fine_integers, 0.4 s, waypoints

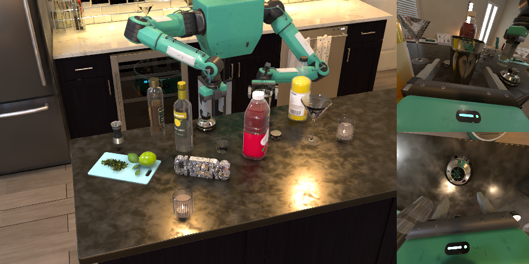R 584 -316 109, -1 0 -100, -15 99 0, 70. L 543 -49 109, 87 -50 0, -50 -87 -1, 110. Base. Camera 2135 -981 1042, -80 30 -52, 37 93 -2
58374,-31624,10906,2399,-31196,48,6965,54330,-4884,10876,19304,-5252,19337,10958,0,0,0

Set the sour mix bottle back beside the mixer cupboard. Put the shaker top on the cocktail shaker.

53050,-32772,7095,2403,-31229,12,6965,59281,-7958,10977,19318,-5278,19324,10958,0,4,6
